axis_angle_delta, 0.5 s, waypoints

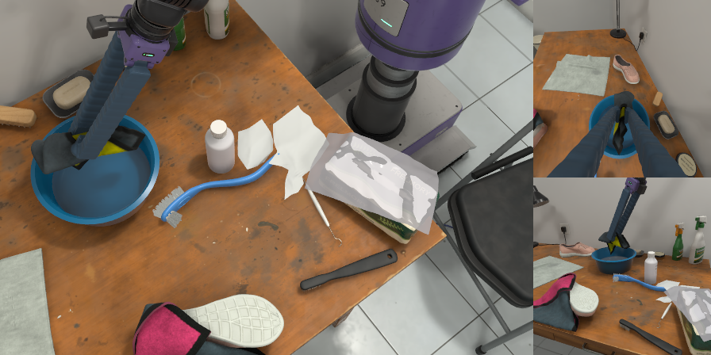R 876 -13 192, 47 -17 -86, -34 -94 0, 10. Camera 950 594 1153, -28 -33 -90, -81 59 3

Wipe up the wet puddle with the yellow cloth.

position: -3.6 5.9 -0.2; rotation: 0.32 0.18 -0.93 7.2; gripper: 0.5
